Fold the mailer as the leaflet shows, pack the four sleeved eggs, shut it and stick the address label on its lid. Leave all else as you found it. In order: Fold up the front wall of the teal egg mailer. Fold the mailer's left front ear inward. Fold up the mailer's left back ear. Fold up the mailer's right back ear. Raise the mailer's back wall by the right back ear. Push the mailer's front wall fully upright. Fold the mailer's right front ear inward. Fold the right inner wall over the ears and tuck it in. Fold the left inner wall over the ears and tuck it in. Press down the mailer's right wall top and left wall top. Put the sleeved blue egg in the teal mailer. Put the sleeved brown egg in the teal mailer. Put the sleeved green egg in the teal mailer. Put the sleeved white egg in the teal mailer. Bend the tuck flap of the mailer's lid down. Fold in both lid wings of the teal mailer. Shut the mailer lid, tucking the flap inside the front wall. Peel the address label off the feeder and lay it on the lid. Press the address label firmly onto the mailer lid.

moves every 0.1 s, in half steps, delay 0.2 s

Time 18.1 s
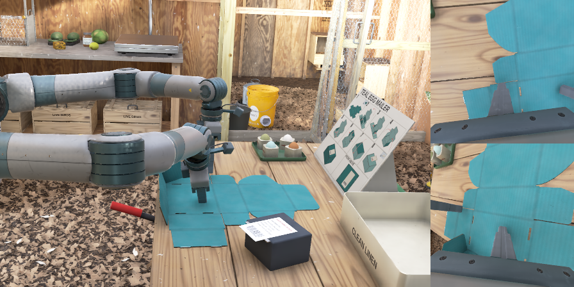C520 R495663584510587549512548413000e453590475 L502659633499600500513500401000e428600674

L516526525
L508522509
L503516501
L501514497
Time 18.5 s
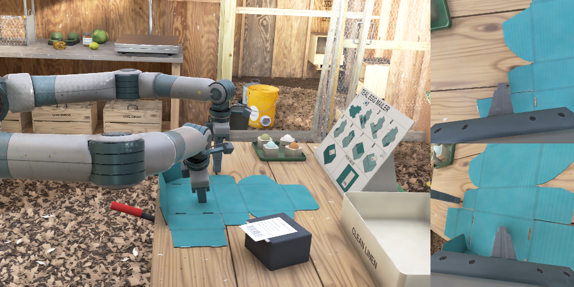C520 R495663584510587549512548413000e453590475 L506663640499600503513503401000e429601672

L500510493
L500506486
L502506480
L501504476
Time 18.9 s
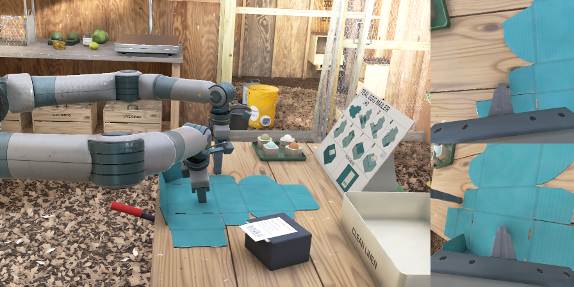C520 R495663584510587549512548413000e454590475 L506664639500600504513504401000e429601671

L501496478
L499486484
L500476488
L500466486
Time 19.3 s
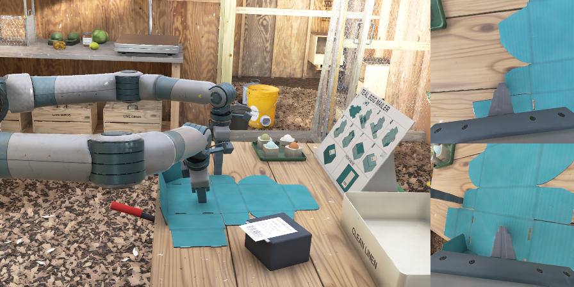C520 R495663584510587549512548413000e454590475 L507664637500600504513504401000e430601669

L502458477
L503450467
L504450450
L506456435
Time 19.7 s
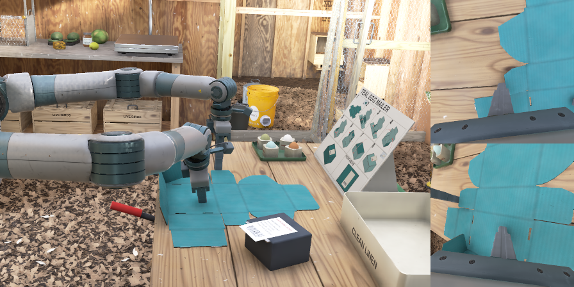C520 R495663584510587549512548413000e453590475 L507657635500600505513505401000e430597668

L508472419
L510490411
L509510414
L509514424
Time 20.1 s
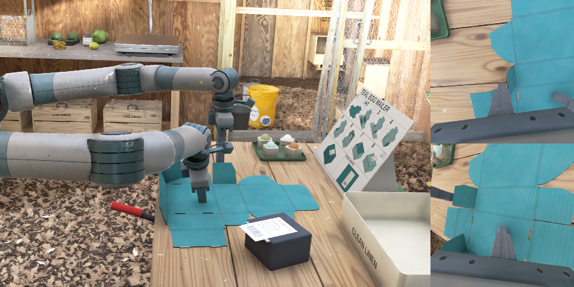C520 R495663584510587549512548413000e453590475 L508651624500600504512504401000e433594659

L507530432
L505544440
L504550457
L502546473
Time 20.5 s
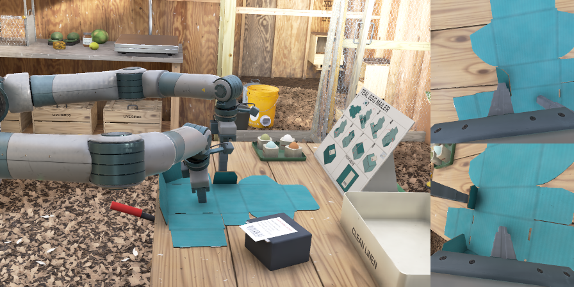C520 R495663584510586549512548413000e454590475 L510655612500600504513504401000e436596650

L500530486
hold
hold
hold
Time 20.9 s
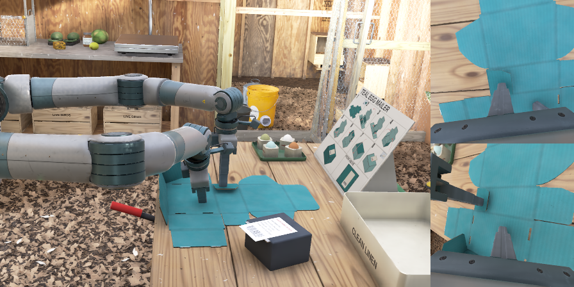C520 R495663584510586549512548413000e454590475 L510661608500600504513504401000e436599647

hold
hold
L499500503
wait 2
L492474517
L484452527
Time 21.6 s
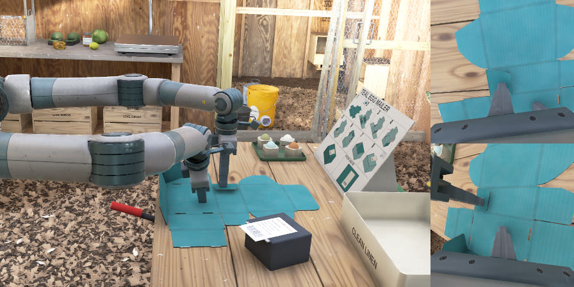C520 R495663584510586549512548413000e453590475 L510661608500600503513503401000e436599647

L463446523496502493500
L442464509490502488500
L434486485483500480500
L440504462472498475500
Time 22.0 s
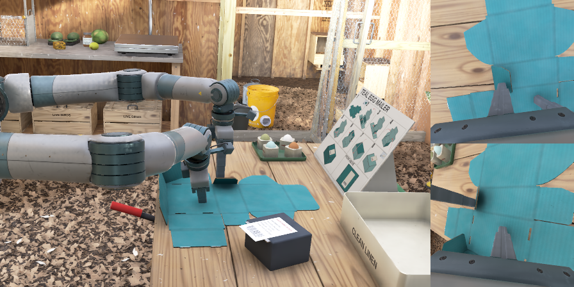C520 R495663584510586549512548413000e454590475 L505654611503600502512501401000e433596658

L458520441466496472500
L476528432461496472500
R499506498 L489530434463496476500
R501480494495502503500e500482507 L495526439467496478500
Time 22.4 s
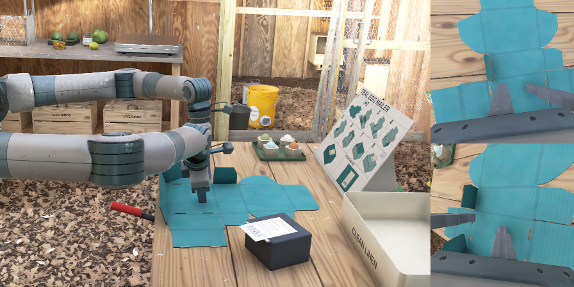C520 R495663584510586549512548413000e453590475 L497656603520597485512483402000e427603675

R515466474488502503500e500464514 L498526456476498484500
R533462444476502503500e499458517 L496526474
R548474415464500504500 L496528490
R556490401458498505500 L496530498
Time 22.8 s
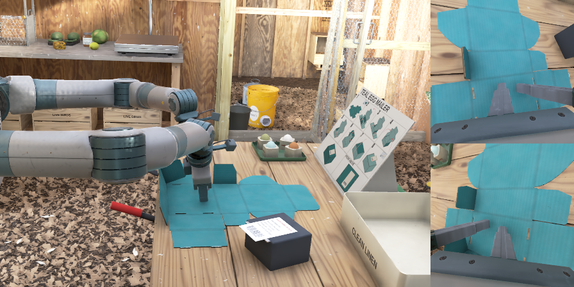C520 R498659581508590544511543410000e453585476 L497661595530591471512467406000e424611680

R559500394457498506500 L497528499
R562504392455498507500
R561504395458498508500
R560504401458498508500e511494559
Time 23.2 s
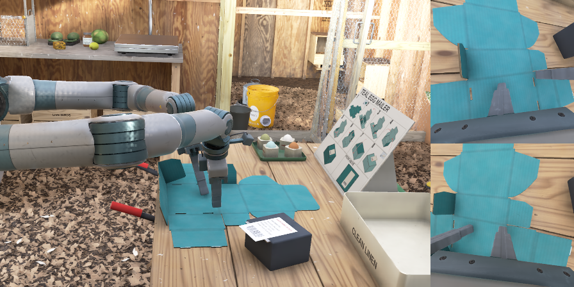C520 R508658563505598521511520403000e454581481 L497663595531590470511465407000e423612680

R548512418465498505500e511496555
R535522443473498503500e510506546
R519528467484498501500 L497524499501500502500
R510526486
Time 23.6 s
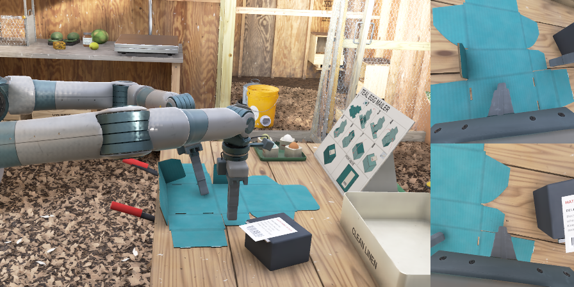C520 R516660549500600500512500401000e456580489 L497663595531590470511465407000e423613680

R504520495
R500514500
R499510506
R499506513
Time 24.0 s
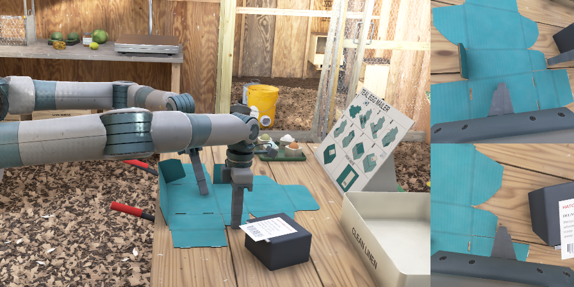C520 R518664547500600497512497401000e456582491 L497663595531590470511465407000e423613681

R497502518
R496502524
R497496521
R497488518
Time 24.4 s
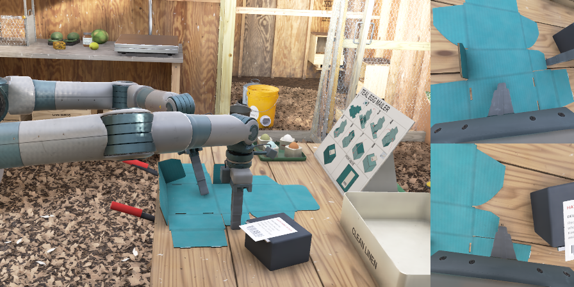C520 R517664548501600496512496401000e457583493 L497663595531590470511465407000e423613681

R497478518
R496470519503500501500
R494460525
R494452532
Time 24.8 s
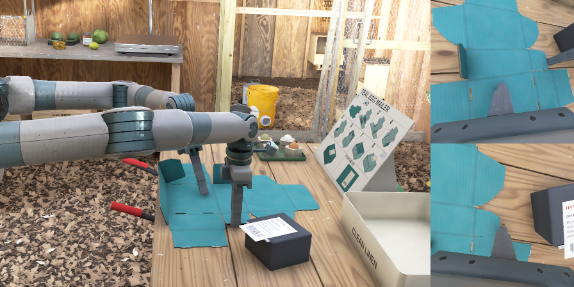C520 R518662549501600495512495401000e457581494 L497663595531590470511465407000e423613681

R492448548
R490452563
R490466577
R488486586
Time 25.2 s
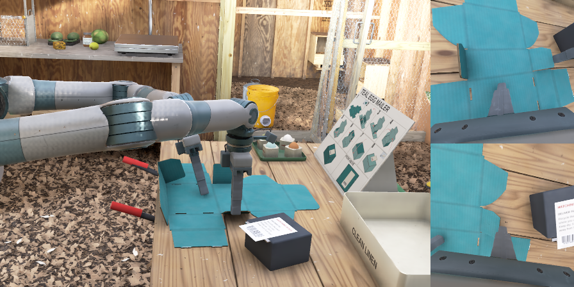C520 R517653554501600495511495401000e456577498 L497663595531590470511466407000e423613681

R489508587
R491510579e503508569
R490522570
R490538563
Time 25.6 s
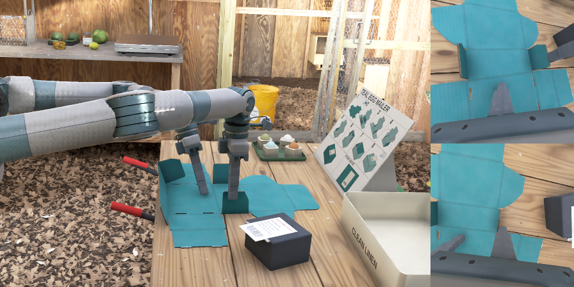C520 R515652568500600496512496401000e457577509 L497663595531590470511465407000e423613681

R492546550
R495548534
R497538518
R498522508
